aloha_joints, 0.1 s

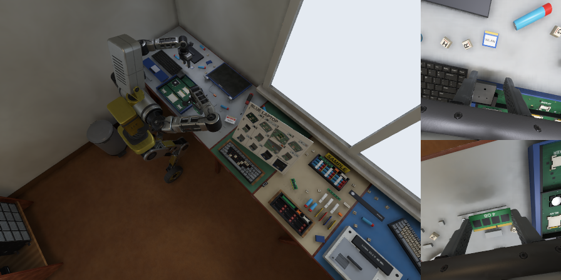R joints 110 49 -113 127 96 -76 -105, 340 -169 78, 0 0 -100, 0 100 0, 67. L joints 89 33 -88 70 89 -91 37, 550 213 80, -1 0 -100, 0 -100 0, 45. Torso joints 296. Base. Camera -90 -823 1268, 26 32 -91, 74 -67 -2
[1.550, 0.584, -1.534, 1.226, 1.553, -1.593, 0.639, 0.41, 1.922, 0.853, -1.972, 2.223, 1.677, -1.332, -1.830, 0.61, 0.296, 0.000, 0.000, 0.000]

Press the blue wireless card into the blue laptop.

[1.546, 0.449, -1.528, 0.917, 1.528, -1.583, 0.472, 0.41, 1.922, 0.854, -1.972, 2.223, 1.678, -1.332, -1.831, 0.51, 0.295, 0.000, 0.000, 0.000]
